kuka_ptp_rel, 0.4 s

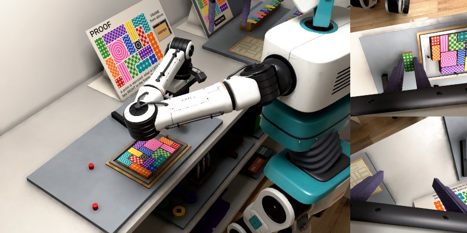R joints 104 20 -84 80 101 -103 76, 498 -82 263, 1 1 -100, 26 97 1, 128. L joints 60 66 -60 131 83 -99 77, 338 267 101, -1 0 -100, -28 96 0, 23. Torso joints 370. Base. Camera -518 945 992, 61 -47 -63, -61 -79 0

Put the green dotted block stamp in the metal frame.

L: PTP_REL {A1 -2.97, A2 8.04, A3 1.19, A4 -8.59, A5 -0.20, A6 5.25, A7 -14.74}
L: GRIP(12.6)
